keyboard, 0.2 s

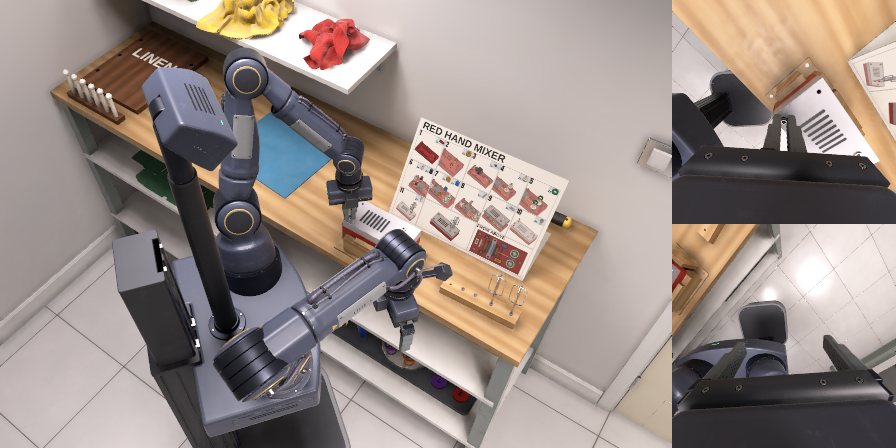R 89 1138 652, 0 100 0, 29 0 -96, 110. L 6 1346 1091, 0 100 0, 99 0 15, 8. Base. Camera 1484, -2 79 62, 100 2 0

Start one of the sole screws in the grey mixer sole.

L> f4 x8
